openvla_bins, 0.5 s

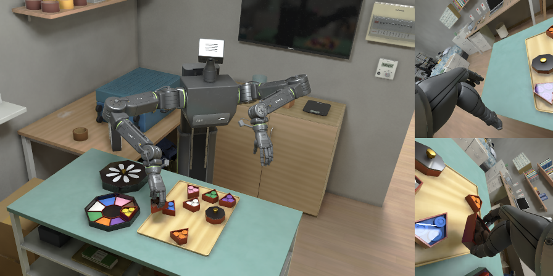R -207 263 1674, -20 92 34, 52 39 -76, 49, tips 13 8 105, 19 70 105, 5 70 105, -8 35 48, -18 35 43. L 225 87 1764, -6 87 48, -29 -48 83, 81, tips 13 10 103, 18 -89 104, 3 -90 105, -11 -90 102, -24 -88 86. Base. Camera 1143, 6 -88 -48

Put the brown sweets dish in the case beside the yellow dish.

104 121 138 131 65 93 110 127 129 127 128 128 128 128 128 128 128 128 128 128 128 128 128 128 128 128 128 128 255 128 128 128 128 128 128 128 128 128 128 128 128 128 128 128 128 128 128
